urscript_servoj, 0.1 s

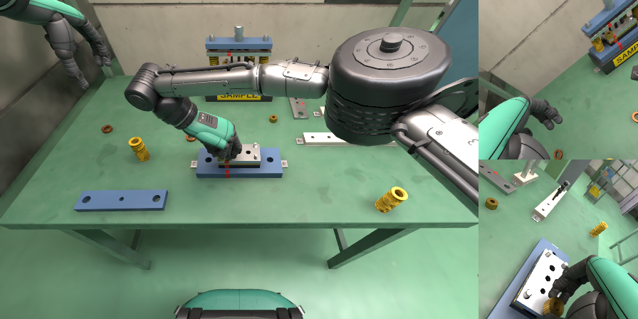R joints 100 -9 -104 67 87 -115 164, 460 44 77, 0 -3 -100, -1 -100 3, 17, tips 16 31 124, 23 62 125, 5 63 125, -10 43 56, -22 42 51. L joints 96 71 -67 113 -106 83 -140, 517 287 260, -1 1 -100, -100 0 1, 71, tips 15 -4 124, 24 -89 125, 6 -89 125, -10 -40 66, -21 -39 59. Torso joints 235. Base. Head 0 44. Camera 138 0 460, 62 0 -79, 0 -100 0
servoj([1.7383, -0.1595, -1.8169, 1.1646, 1.5193, -2.0106, 2.8628]) # right
rq_move(210) # right
set_thumb([0.016, 0.031, 0.124]) # right
set_index([0.023, 0.062, 0.125]) # right
set_middle([0.005, 0.063, 0.125]) # right
set_ring([-0.010, 0.043, 0.056]) # right
set_little([-0.022, 0.042, 0.051]) # right
servoj([1.6743, 1.2379, -1.1679, 1.9647, -1.8547, 1.4405, -2.4408]) # left
rq_move(68) # left
set_thumb([0.015, -0.004, 0.124]) # left
set_index([0.024, -0.089, 0.125]) # left
set_middle([0.006, -0.089, 0.125]) # left
set_ring([-0.010, -0.040, 0.066]) # left
set_little([-0.021, -0.039, 0.059]) # left
set_torso([0.235])
set_base([0.000, 0.000, 0.0000])
set_head([0.0012, 0.7713])

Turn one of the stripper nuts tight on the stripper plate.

servoj([1.7398, -0.1604, -1.8167, 1.1652, 1.5171, -2.0107, 2.8426]) # right
rq_move(249) # right
set_thumb([0.018, 0.044, 0.120]) # right
set_index([0.022, 0.055, 0.123]) # right
set_middle([0.005, 0.057, 0.123]) # right
servoj([1.6740, 1.2374, -1.1681, 1.9632, -1.8547, 1.4399, -2.4415]) # left
set_ring([-0.010, -0.041, 0.066]) # left
set_little([-0.022, -0.039, 0.059]) # left
set_base([0.000, 0.000, -0.0001])
